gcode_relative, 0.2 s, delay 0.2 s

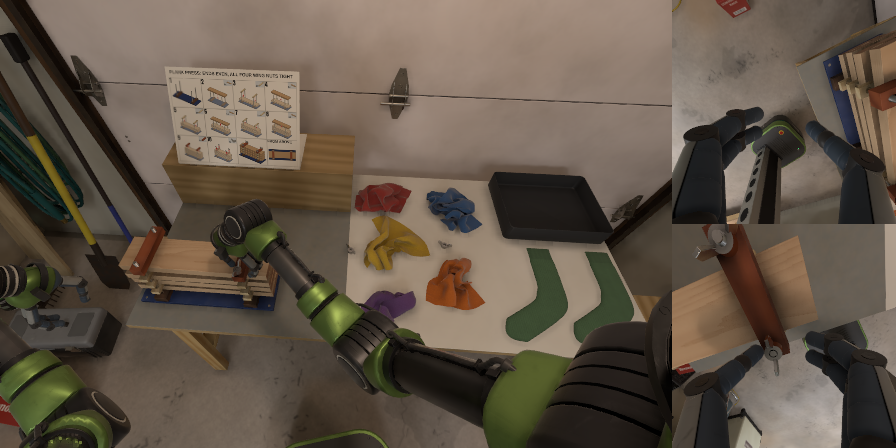R 582 150 226, 0 0 -100, -50 -87 0, 46, tips 0 -31 146, 12 31 146, -12 31 147. L 518 530 262, 0 0 -100, 70 -71 0, 47, tips 0 33 146, 12 -30 147, -12 -31 146. Base. Camera 108 -11 977, 60 -11 -79, -18 -98 0

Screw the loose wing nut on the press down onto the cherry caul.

T1 G91 G1 X-7.6 Y-12.0 Z-0.5 A0.0 B0.0 C0.0 S46.0
T2 G91 G1 X0.0 Y0.0 Z0.0 A0.0 B0.0 C0.0 S46.4
